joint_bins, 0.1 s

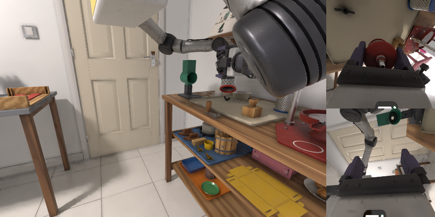R joints -3 44 -30 119 124 -35 1, 358 -117 958, 26 97 0, 0 0 -100, 93. L joints 58 19 -79 87 67 -63 60, 523 -31 891, 7 -44 -90, -7 -90 43, 69. Torso joints 406. Base. Camera -150 -565 953, 44 85 -29, 89 -46 0

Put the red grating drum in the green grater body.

128 128 128 128 128 128 128 253 123 137 136 135 144 125 138 160 128 128 128 128
